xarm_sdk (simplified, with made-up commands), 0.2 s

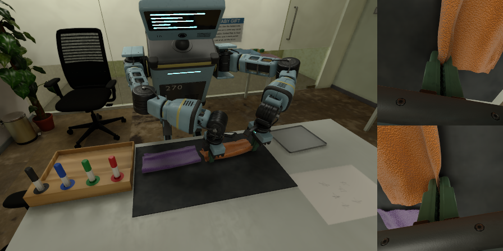R 541 51 770, -15 -2 -99, 98 12 -15, 2. L 510 264 772, -15 -2 -99, -98 -14 15, 3. Base. Camera 1128 -147 1351, -82 14 -55, 18 98 -2
right.set_servo_cartesian([540.6, 50.9, 770.0, -171.3, 0.3, 97.1])
right.set_gripper_position(19)
left.set_servo_cartesian([510.1, 264.1, 772.2, 171.2, -0.1, -81.8])
left.set_gripper_position(23)
base.move(0.0, 0.0, 0.0)

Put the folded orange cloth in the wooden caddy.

right.set_servo_cartesian([535.5, 50.6, 788.6, -171.8, 0.4, 97.1])
right.set_gripper_position(18)
left.set_servo_cartesian([503.9, 265.3, 786.9, 171.6, 0.5, -81.8])
left.set_gripper_position(35)
base.move(0.2, 0.0, 0.0)
